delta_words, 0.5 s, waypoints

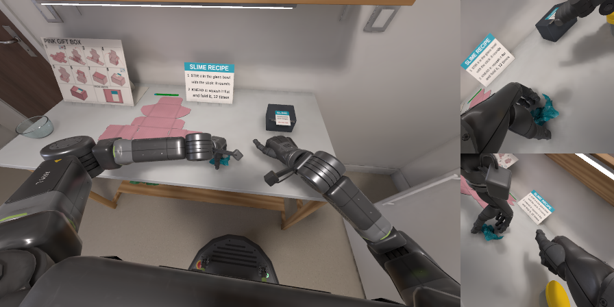R 130 449 311, -10 95 30, -29 -31 90, 0, tips 54 100 78, 23 46 56, 5 45 53, -12 42 47, -29 44 50. L -45 515 350, -1 100 0, -25 0 -97, 65, tips 15 -5 127, 21 -86 128, 4 -85 128, -14 -84 126, -30 -85 110. Base. Head 7 50. Camera 1332, -1 81 59, 100 1 0

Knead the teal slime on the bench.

R right 0 tipaway 0t501500500i500501499m500502499r500501499l500500500 L up 2 open 31t500518496i500480496m501478498r502477496l502481492 B500500500
